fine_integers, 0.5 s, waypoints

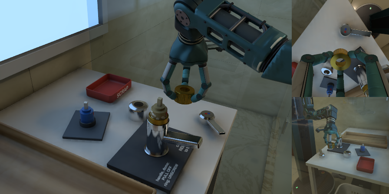R 393 -20 94, -1 0 -100, -66 75 1, 44, tips 0 -30 151, 27 16 152, -26 15 151. Base. Camera -2 442 434, 66 -55 -51, -63 -78 4
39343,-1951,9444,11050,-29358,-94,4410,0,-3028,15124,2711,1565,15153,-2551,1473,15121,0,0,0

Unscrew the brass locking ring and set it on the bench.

39414,-2425,2129,9738,-29885,17,2926,0,1176,12424,-2105,-1244,10865,2184,-1268,10888,-6,0,0
